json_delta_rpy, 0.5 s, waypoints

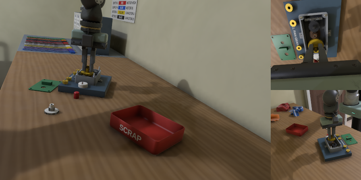R 605 320 76, 0 0 -100, 91 -40 0, 13. Camera 449 -385 256, 42 85 -32, 91 -40 14

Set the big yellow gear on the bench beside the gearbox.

{"arm": {"position": {"x": 39.9, "y": -20.5, "z": 37.0}, "rotation": {"roll": 0.0, "pitch": 0.1, "yaw": 0.0}, "grip": 0.00}}
